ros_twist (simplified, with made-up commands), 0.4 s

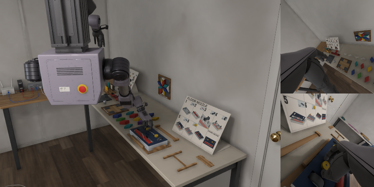R 480 -370 68, -1 -1 -100, -77 -63 1, 28, tips 14 25 124, 22 67 125, 5 68 124, -12 43 56, -28 40 51. L 643 -31 668, 0 0 -100, -100 0 0, 96, tips 15 12 123, 26 -105 124, 5 -106 125, -16 -106 122, -40 -102 103. Base. Camera -1198 -352 967, 94 2 -35, 1 -100 -2

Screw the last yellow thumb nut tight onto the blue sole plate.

right_twist: {linear: {x: 0.001, y: 0.003, z: 0.000}, angular: {x: 0.00, y: 0.00, z: 0.56}}
right_gripper: {position: 0.033}
right_thumb: {thumb_x: 0.000, thumb_y: 0.000, thumb_z: 0.000}
right_index: {index_x: 0.000, index_y: 0.000, index_z: 0.000}
right_middle: {middle_x: 0.000, middle_y: 0.001, middle_z: 0.002}
right_ring: {ring_x: 0.000, ring_y: -0.003, ring_z: 0.019}
right_little: {little_x: 0.001, little_y: -0.004, little_z: 0.015}
left_twist: {linear: {x: 0.000, y: 0.000, z: 0.000}, angular: {x: 0.00, y: 0.00, z: 0.00}}
left_gripper: {position: 0.096}
left_thumb: {thumb_x: 0.000, thumb_y: 0.000, thumb_z: 0.000}
left_index: {index_x: 0.000, index_y: 0.000, index_z: 0.000}
left_middle: {middle_x: 0.000, middle_y: 0.000, middle_z: 0.000}
left_ring: {ring_x: 0.000, ring_y: 0.000, ring_z: 0.000}
left_little: {little_x: 0.000, little_y: 0.000, little_z: 0.000}
cmd_vel: {linear: {x: 0.000, y: 0.000}, angular: {z: 0.000}}
